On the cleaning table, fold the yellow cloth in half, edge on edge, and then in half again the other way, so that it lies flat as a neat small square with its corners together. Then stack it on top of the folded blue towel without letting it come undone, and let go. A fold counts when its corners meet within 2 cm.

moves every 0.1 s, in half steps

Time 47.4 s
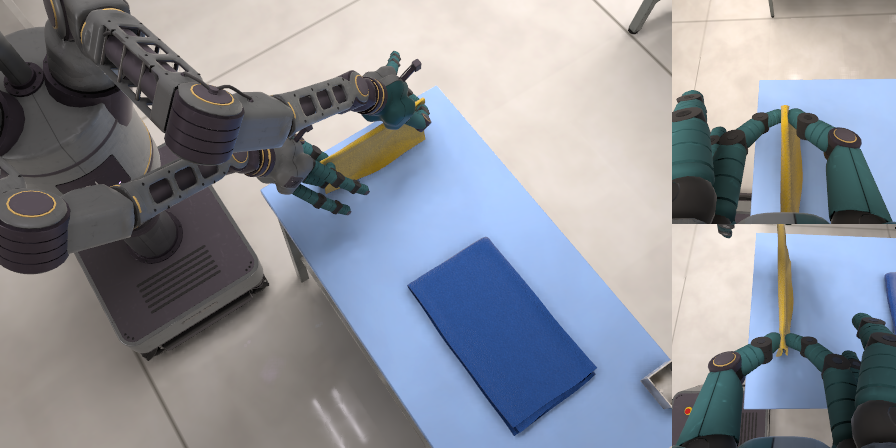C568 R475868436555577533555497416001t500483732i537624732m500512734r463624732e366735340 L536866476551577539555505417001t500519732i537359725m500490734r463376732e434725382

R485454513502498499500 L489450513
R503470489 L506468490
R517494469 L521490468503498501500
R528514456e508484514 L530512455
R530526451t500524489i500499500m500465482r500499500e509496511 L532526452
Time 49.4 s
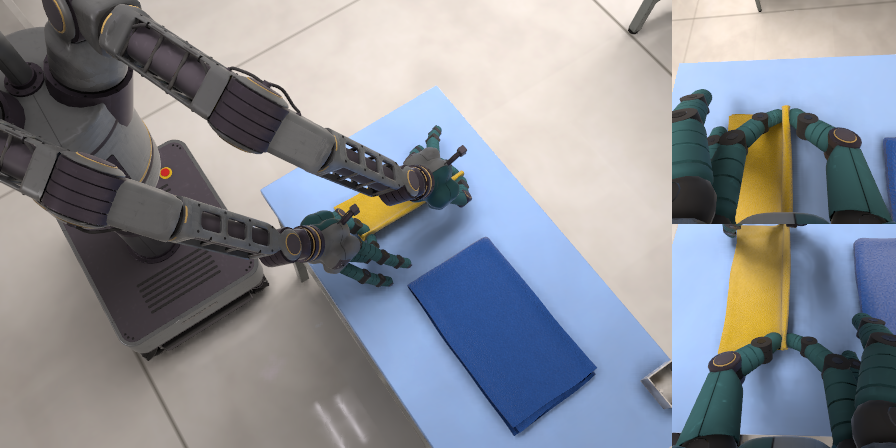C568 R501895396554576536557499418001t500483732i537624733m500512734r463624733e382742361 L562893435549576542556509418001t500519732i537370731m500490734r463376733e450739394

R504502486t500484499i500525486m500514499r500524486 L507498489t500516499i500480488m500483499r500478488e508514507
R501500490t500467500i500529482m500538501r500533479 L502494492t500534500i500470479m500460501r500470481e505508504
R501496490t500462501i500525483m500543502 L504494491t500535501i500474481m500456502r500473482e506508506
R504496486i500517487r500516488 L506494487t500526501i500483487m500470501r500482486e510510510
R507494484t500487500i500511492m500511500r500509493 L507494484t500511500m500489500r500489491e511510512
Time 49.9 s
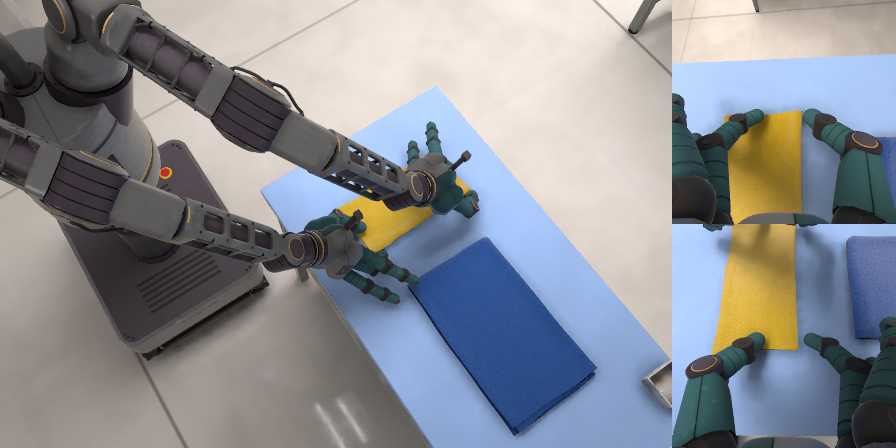C568 R503896392554577534556498417075t500448732i537658711m500552735r463659711e383743362 L565894431550576542556509417075t500552732i537337708m500449734r463339710e451740394

R510492481i500506495 L510492481e511510512
R511490480 L511488480r500494494e510510510
R512484477 L513484479m500501500r500494494e511508512
R511478480 L512478477e511504512
R510470478 L510472478r500496496e510496513
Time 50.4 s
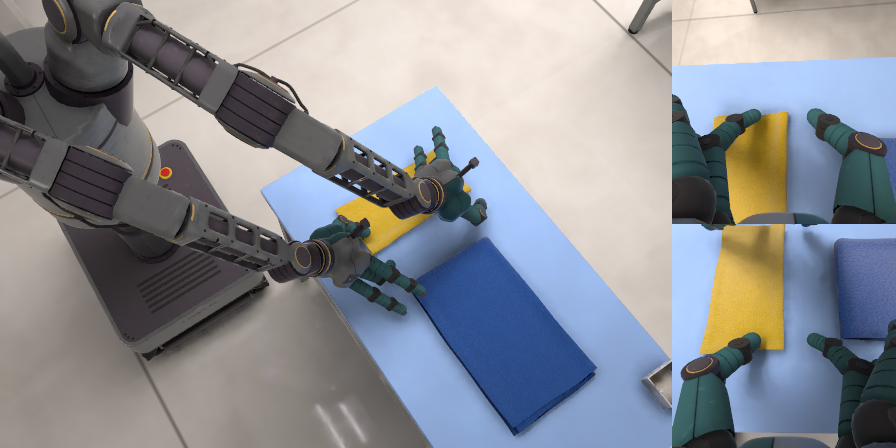C568 R507894386554576535556498417081t500444732i537664707m500554735r463664706e384743365 L568892426550576542556509418081t500556732i537337708m500447735r463340711e453740396

R509462479 L508464482e507488512
R501450478 L504446491r500496496e501470511
R491438475 L496432498498504501500r500496496e495452507
R480422465501498497500 L482426508500514500500r500496496e479436496
R466420457503496498500 L464436518499524498500r500496496e461440476
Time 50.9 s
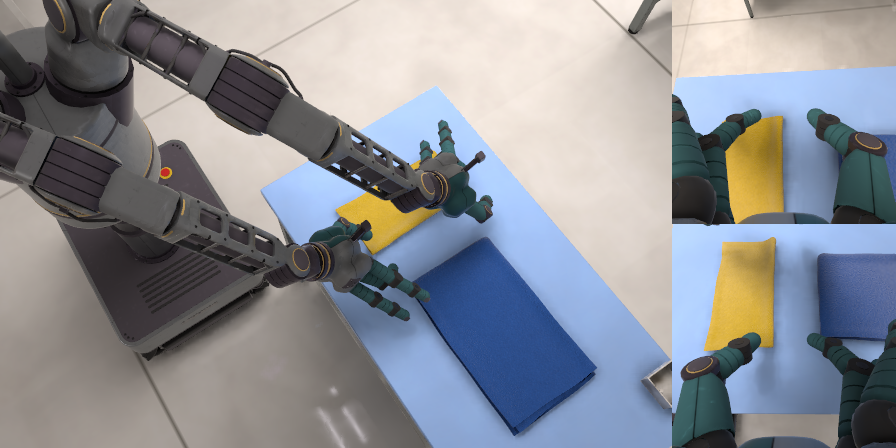C568 R507880379555576534556497417081t500444732i537664706m500553735r463664706e381732362 L569878424552576539551508415080t500556732i537337708m500447735r463343713e450727396

R451426450505494497500e468454463 L451462523499530498500r500496496e442472448
R437436446507490496500e458462450 L446490526497532499500r500496496
R430450446510488494500e450478436 L449504527499530498500r500496497
R427460445512488493500e448492433 L452504525501528497500e422594411
R423464445511488491500e445498432 L453502522501530497500
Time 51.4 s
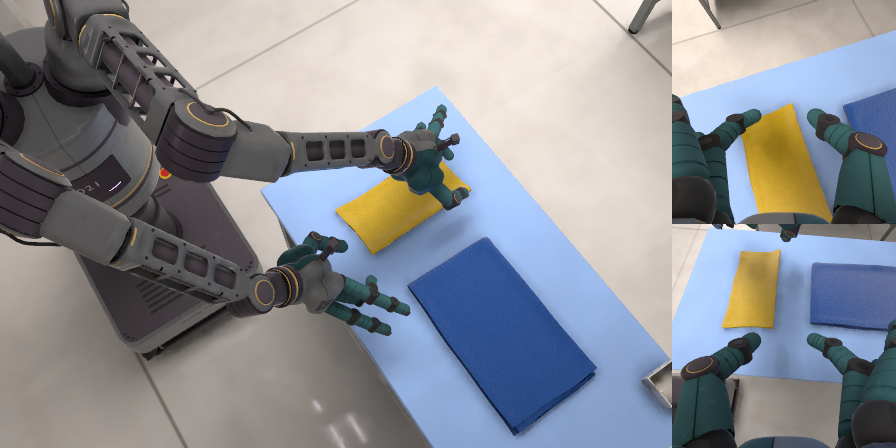C568 R492865365557571542561498421081t500444732i537664706m500553735r463664706e367720347 L556874429561577519524504403080t500556732i537337708m500447735r463344714e429734375

R421460446511486491500 L452500529501532497500r500494494
R418458445512486493500 L451500528501534497500r500494494
R417460444512486493500 L451504528500534496500r500494494
R419464443512486493500 L453508527498534497500r500493494
R420464444514486492500 L453508527496534498500e507578505
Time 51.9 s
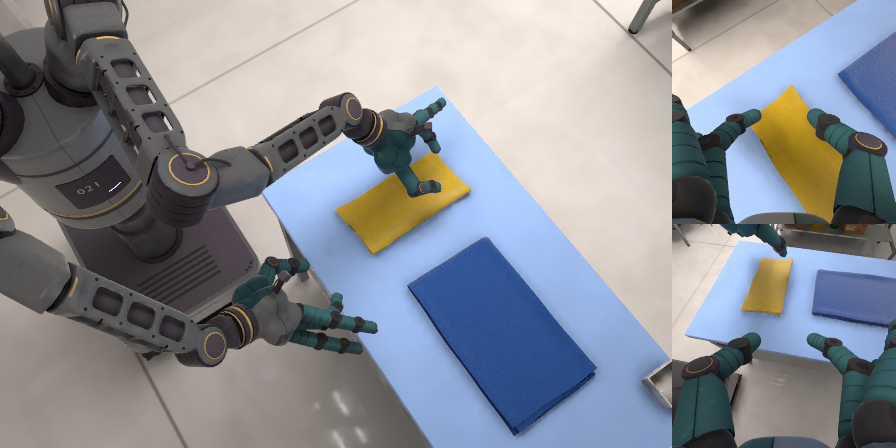C568 R471854350557562554569498428081t500444732i537664706m500553735r463664706e350716331 L544875435566575497492504400080t500556732i537337708m500447735r463342713e420756367

R427466449512488493500 L451508528496534498500
R437470458510488494500e473516474 L452508530496534498500r500497497
R453476469509490495500e485518481 L452508529497536499500r500498498
R467482478 L452510530496536500500
R480492489504496500500 L451508528493536500500r500496496
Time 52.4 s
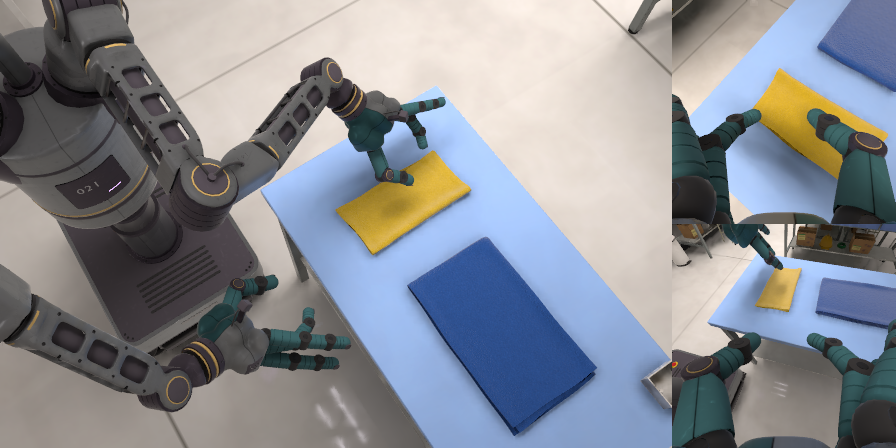C568 R457847340556555562575499433081t500444732i537664706m500553735r463664706e340716323 L532876440563574475460503408080t500556732i537337708m500447735r463339709e426772372

R491496496 L451508528494536501500e563540554
L454508529496536500500e571520561
L454510529494536501500e580504567
L453508527494536501500e579502574
R496496500 L455506526494536501500e574500573
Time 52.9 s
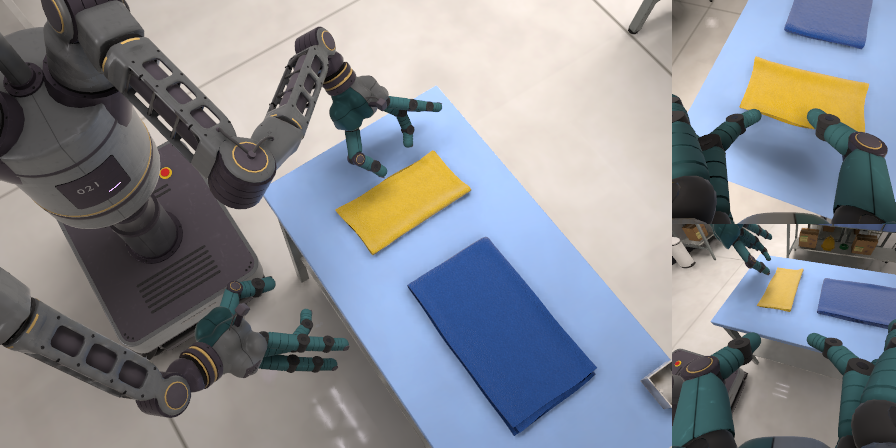C568 R456847339555555563575500434081t500444732i537664706m500553735r463664706e340717323 L520878446554572457435502424080t500556732i537337708m500447735r463339710e442778387

L458504524494532501500e567492570
L464506521495526503500e557490564
L472504516495520503500e544492553
L480502514498516504500e531492538
L489500509499510503500e517496522
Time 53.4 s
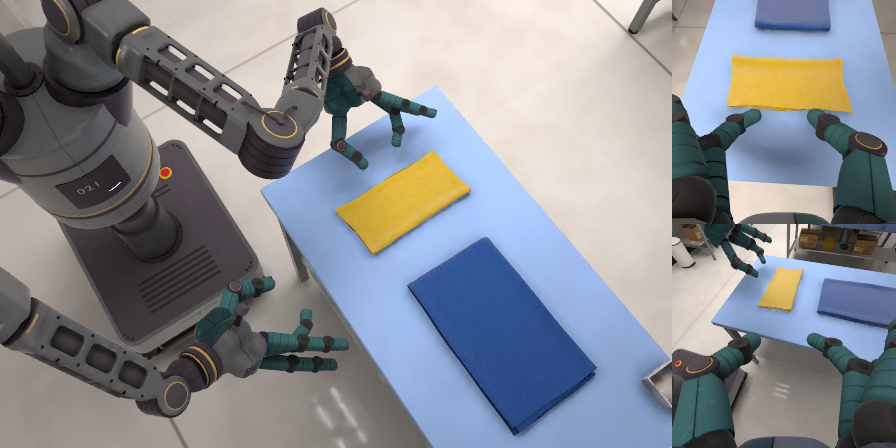C568 R456847339555555563575500434081t500444732i537664706m500553735r463664706e340717323 L510879450541570442418501443080t500556732i537337708m500447735r463339710e455776400

Le508496509
hold
hold
hold
R497496502
hold
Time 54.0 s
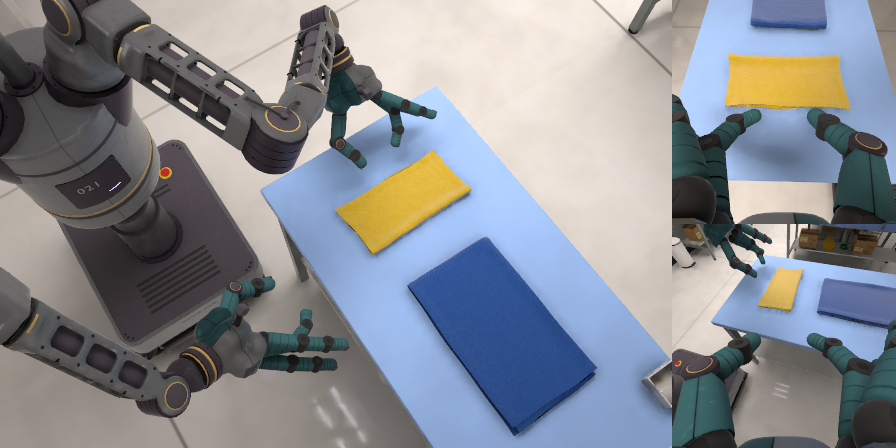C568 R456847339555555563575500434081t500444732i537664706m500553735r463664706e340717323 L510880451539571441417500444080t500556732i537337708m500447735r463339710e456775402

L498498501
L498498501
hold
hold
L502498492t500496500m500504500r500497497e499488494
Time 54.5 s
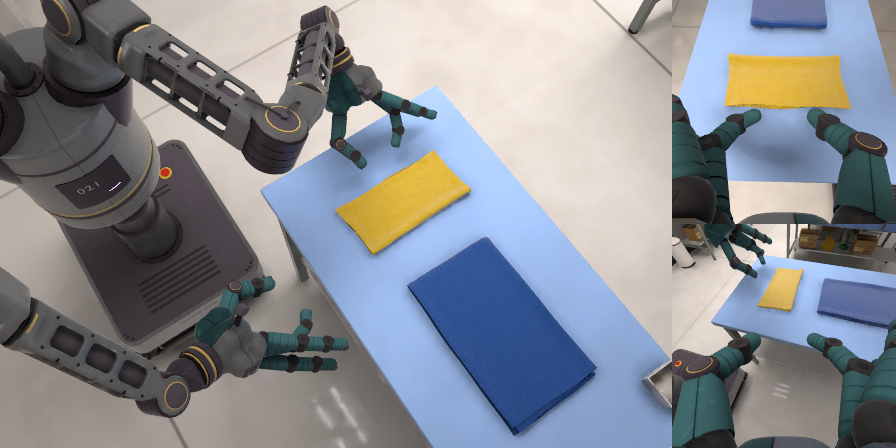C568 R456847339555555563575500434081t500444732i537664706m500553735r463664706e340717323 L510880451539571441417500444080t500556732i537337708m500447735r463339710e456775402

L509502483503500501500t500490500m500510500e498476492
L516508472504500502500t500497500i500499499m500504500r500497497e499460489
L521510465505500504500t500488498i500503502m500517496r500500499e499444487
L526514457507500505500t500497500i500499498m500503500r500496496e495442482
L532514452510500506500t500496500i500497497m500502500
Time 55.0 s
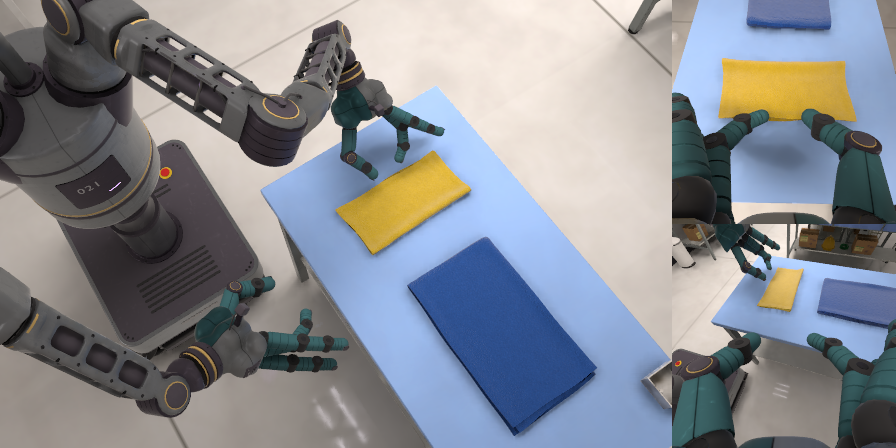C568 R456847340555555563575500434081t500444732i537664706m500553735r463664706e340717323 L517884441537573443417499444057t500546731i537343713m500460733r463343713e457765401

L535516443511502507500t500494499i500495495m500507499r500494495
L535518441513502506500t500485497i500499500m500522494r500500499e466490457
L534516446511500503500t500499500i500494494m500501500r500494495e464500456
L527516455508498502500i500494494m500490503
L521516465507498500500t500507502i500494494
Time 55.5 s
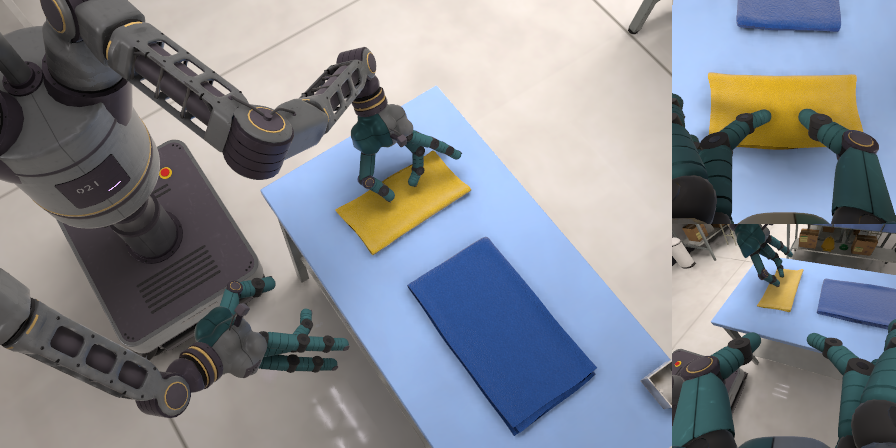C568 R456847339555554563575500434081t500444732i537664706m500553735r463664706e340717323 L526890427532580448416498445051t500542731i537338708m500462734r463337708e451761393

L513520474
L507518484503500498500r500498498
L502518492502500499500r500498498
L499518498e496522498
L498516501r500497497e496522498
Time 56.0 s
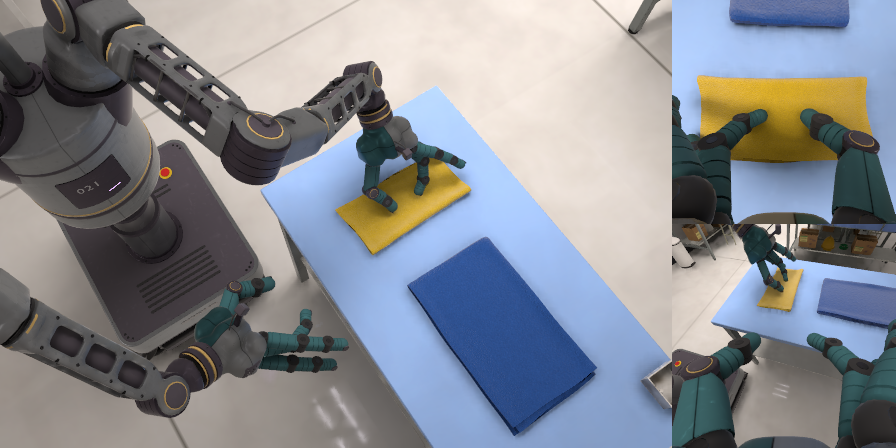C568 R456847339555555563575500434081t500444732i537664706m500553735r463664706e340717323 L528896424531581450416499446057t500544732i537336706m500458735r463338709e449764391

L497508499
Lr500496496
L497504499t500501500
hold
Lt500498500m500502500r500498498
Lt500496500m500504500
hold
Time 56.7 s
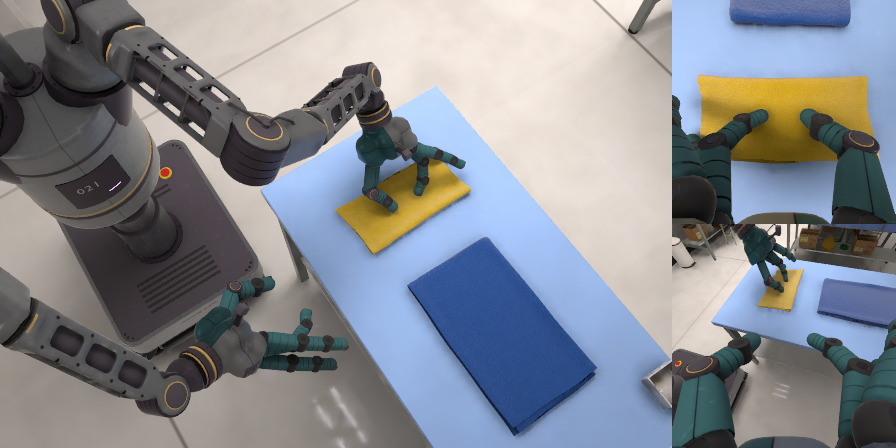C568 R456847339555555563575500434081t500444732i537664706m500553735r463664706e340717323 L528897424532580450416499445053t500542732i537336706m500461734r463339710e449765391

Lt500496500
Lt500496501m500504501
hold
Lt500496500m500504500
Lt500494500m500505500
Lm500505500
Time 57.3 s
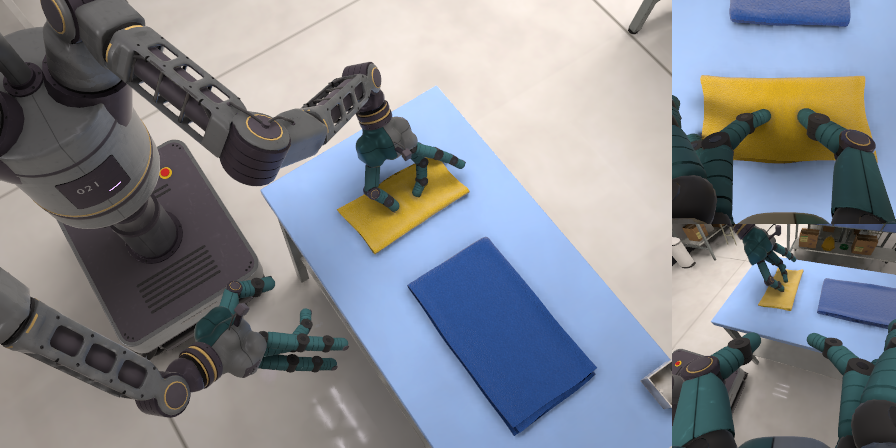C568 R456847339555555563575500434081t500444732i537664706m500553735r463664706e340717323 L528897424532580450416499445044t500538732i537336706m500465734r463340710e449765391

Lt500495500
Lt500495500m500504500
Lt500495500m500504500
Lt500495500m500504500
Lt500495500m500504501
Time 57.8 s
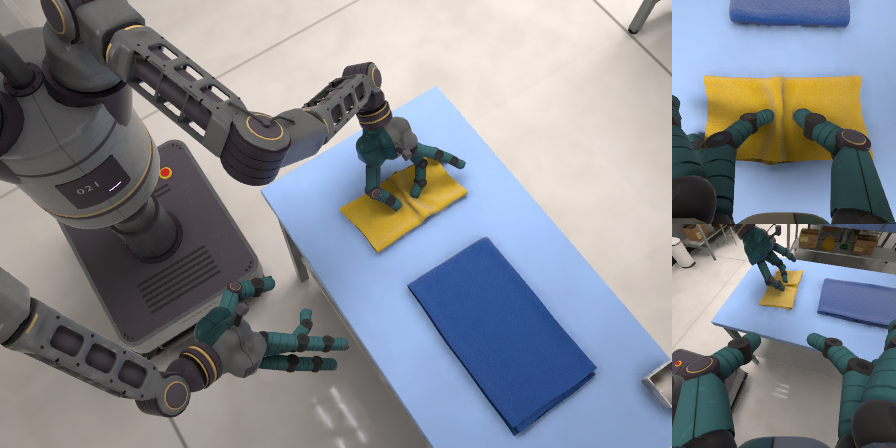C568 R456847339555555563575500434081t500444732i537664706m500553735r463664706e340717323 L528897424532580450416499445032t500532732i537336706m500471734r463340710e449765391

Lt500495500m500504501
Lt500495500m500504500
Lt500495500m500505500
Lt500495500m500505500
Lt500495500m500505500
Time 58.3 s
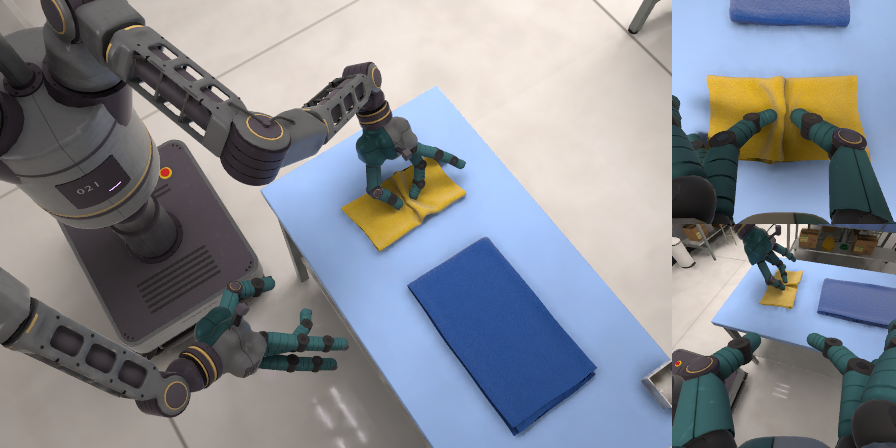C568 R456847339555555563575500434081t500444732i537664706m500553735r463664706e340717323 L528897424532580450416499445022t500526732i537336706m500476735r463340710e449765391

Lt500495500m500505500
Lt500499500m500505500
Lm500506500
Lm500506500
Lt500495498i500500501m500507497
Lt500484494i500505504m500522490r500501500
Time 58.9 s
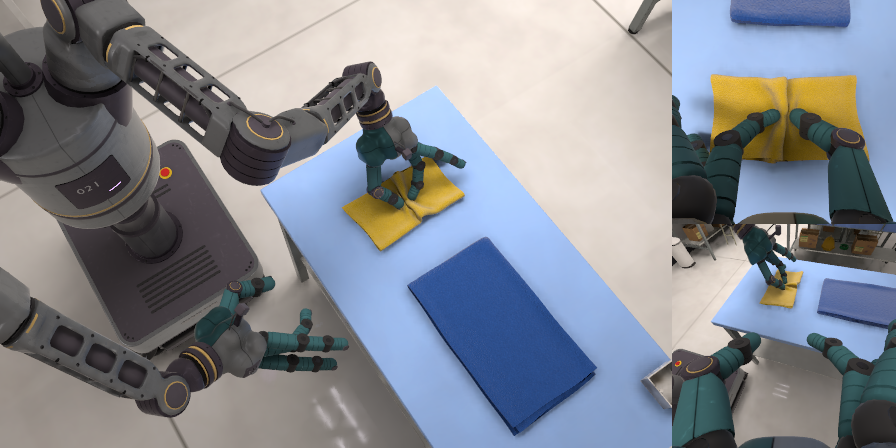C568 R456847339555555563575500434081t500444732i537664706m500553735r463664706e340717323 L528897424532580450416499445015t500524732i537336706m500481735r463340710e449765391

Lt500475489i500510508m500534482r500505504
Lt500474489i500513511m500535482r500509507
Li500509507r500509507
L496502500i500505504r500509506
L496496500i500504503r500508505
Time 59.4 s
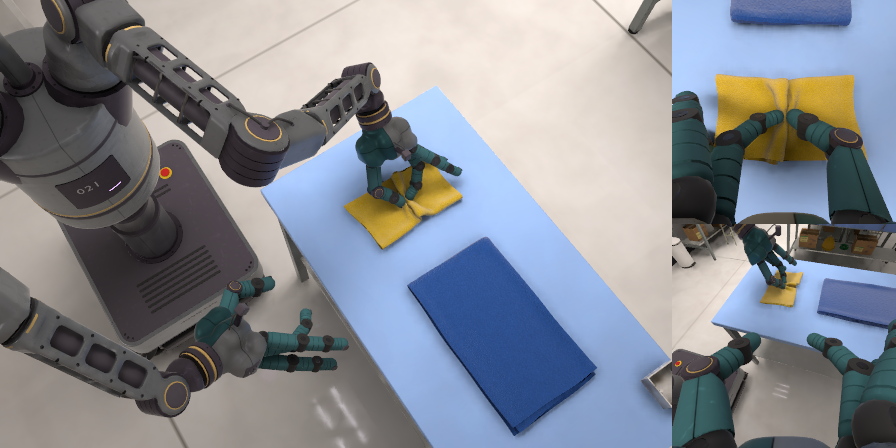C568 R456847339555555563575500434081t500444732i537664706m500553735r463664706e340717323 L528897424533581451416500445003t500519730i537353721m500488732r463350718e448765390

L496490500499500503500i500503502r500506504
L495478499r500503502
L497468499
L498458501t500479491i500501500m500530485e499482498
L498456501t500481492i500501501m500527487r500497498
